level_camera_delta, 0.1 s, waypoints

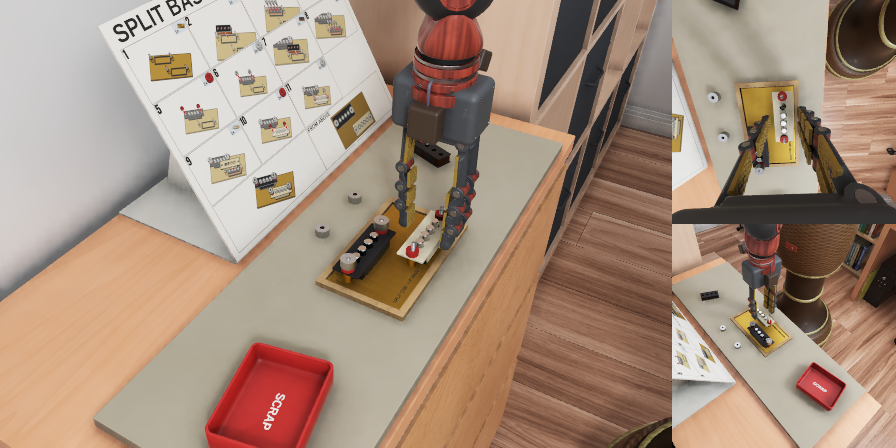R 108 492 615, 1 100 0, 86 0 -52, 44. Camera 1335, 0 63 77, 100 0 0

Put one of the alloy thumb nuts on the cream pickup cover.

R491479502500486501482
